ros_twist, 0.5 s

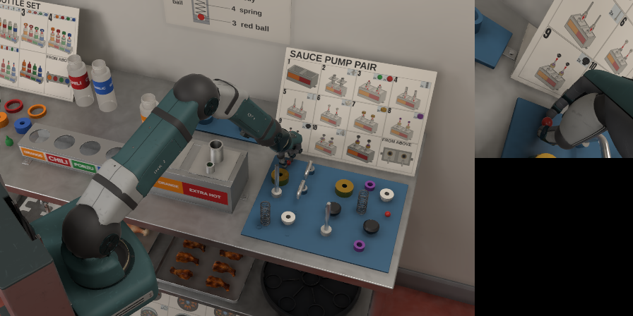R 705 145 15, 0 0 -100, 98 20 0, 6, tips 15 31 124, 15 61 126, 7 43 74. Base. Camera -166 -826 1350, 41 57 -71, 80 -61 -3

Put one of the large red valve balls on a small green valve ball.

twist: {linear: {x: -0.001, y: -0.001, z: -0.001}, angular: {x: 0.00, y: 0.00, z: 0.00}}
gripper: {position: 0.000}
thumb: {thumb_x: 0.002, thumb_y: 0.014, thumb_z: -0.005}
index: {index_x: 0.002, index_y: -0.014, index_z: -0.006}
middle: {middle_x: 0.000, middle_y: 0.000, middle_z: -0.006}
cmd_vel: {linear: {x: 0.000, y: 0.000}, angular: {z: 0.000}}
